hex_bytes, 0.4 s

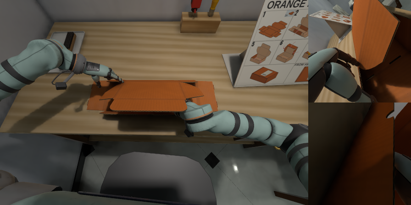R 46 487 232, 15 78 60, -96 -4 28, 58, tips 11 -10 102, 13 85 105, 5 36 63. L -179 431 279, 14 99 2, -98 14 -14, 58, tips 13 11 103, 14 -83 105, 5 -37 63. Base. Head 5 52. Camera 497, -2 91 41, 100 2 0

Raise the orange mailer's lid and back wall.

7FF7FC8008008008007668008008008008008008008008007CB7FD7DD80282A7C25408008008007F98277FC800800800800800800800800
